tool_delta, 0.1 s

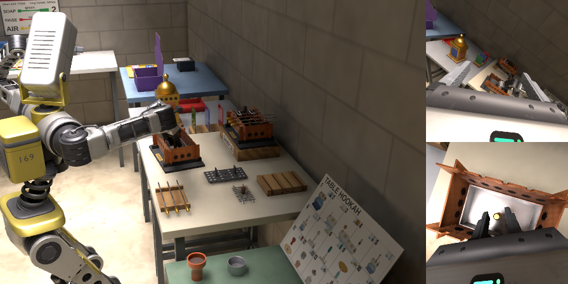R -164 800 1773, 29 89 36, 77 1 -64, 34. L -538 405 1764, 81 23 54, 58 -29 -76, 110. Base. Camera 1705, 0 41 91, 100 1 0

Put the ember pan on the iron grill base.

R500500499500500500500
